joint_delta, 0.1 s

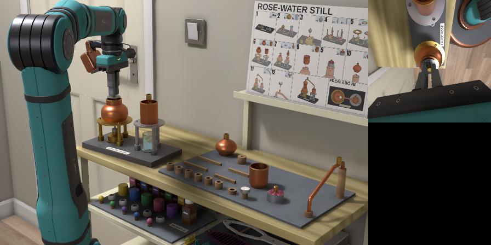R joints -45 -13 109 0 84 -70, 384 323 191, -1 0 -100, -91 -42 1, 9. Camera -443 -1133 598, 58 76 -29, 80 -61 0

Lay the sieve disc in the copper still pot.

R499499502498494501491
